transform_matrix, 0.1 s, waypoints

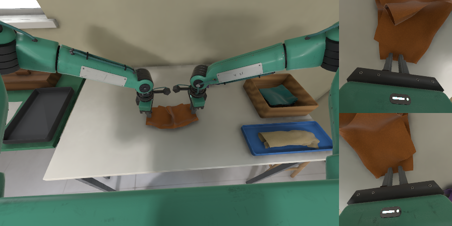R 562 -142 14, 2 1 -100, 99 10 2, 17. L 552 74 14, 2 -1 -100, -99 11 -2, 17. Head -3 53. Camera 128 -4 573, 60 -3 -80, -5 -100 0
right matrix: -0.104 0.994 0.023 0.562 0.995 0.103 0.011 -0.142 0.009 0.024 -1.000 0.014; gripper: 0.017
left matrix: -0.109 -0.994 0.023 0.552 -0.994 0.109 -0.009 0.074 0.006 -0.024 -1.000 0.014; gripper: 0.017
head: -0.050 0.923

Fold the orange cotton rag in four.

right matrix: -0.097 0.995 0.020 0.561 0.995 0.097 0.010 -0.143 0.008 0.021 -1.000 0.007
left matrix: -0.106 -0.994 0.027 0.550 -0.994 0.106 -0.009 0.075 0.006 -0.027 -1.000 0.006; gripper: 0.018
